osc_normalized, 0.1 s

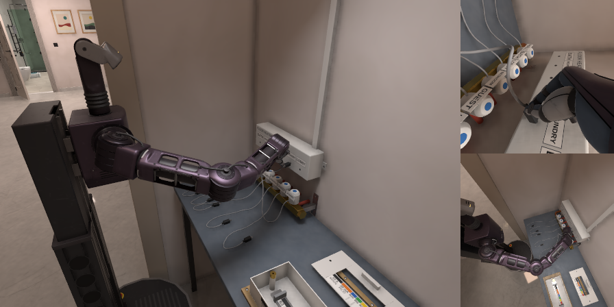R 667 -124 231, 64 1 -77, -2 100 0, 0, tips 16 35 105, 14 44 106, 6 37 53, -8 35 48, -18 34 43. Base. Camera 86 -904 746, 37 82 -44, 91 -42 -2

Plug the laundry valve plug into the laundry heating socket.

[0.007, 0.000, 0.002, -0.001, -0.004, 0.000, 1.00, 0.002, 0.011, 0.000, 0.000, -0.006, -0.001, 0.000, 0.000, 0.000, 0.000, 0.000, 0.000, 0.000, 0.000, 0.000, 0.000, 0.000, 0.000]
